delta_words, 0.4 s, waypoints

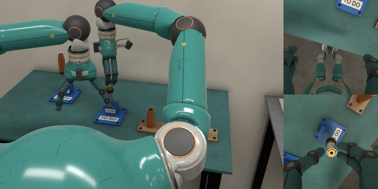R -107 505 980, 0 100 -3, 30 -3 -95, 24, tips 0 -21 145, 12 21 146, -12 20 146. L -169 510 819, 0 100 0, 100 0 5, 126, tips 0 75 145, 12 -74 147, -12 -74 147. Base. Camera 1502, 1 50 87, 100 -1 0

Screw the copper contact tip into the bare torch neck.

R right 18 up 39 near 7 ccw 14 open 1t500499500i500500500m500500500
